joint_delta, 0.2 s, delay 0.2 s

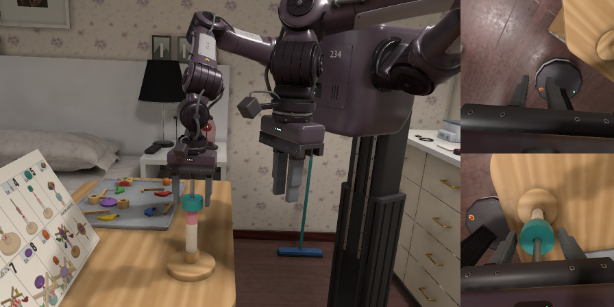R joints 105 9 -121 87 -61 17 112, 497 -23 185, -1 1 -100, 83 -56 -1, 65. L joints 134 51 -133 110 -75 22 142, 457 281 308, 0 0 -100, 0 -100 0, 26. Torso joints 800. Base. Camera 824 745 520, -47 -85 -25, -88 48 4

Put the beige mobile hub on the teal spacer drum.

R536567508562479503485507 L500499501501500500502500
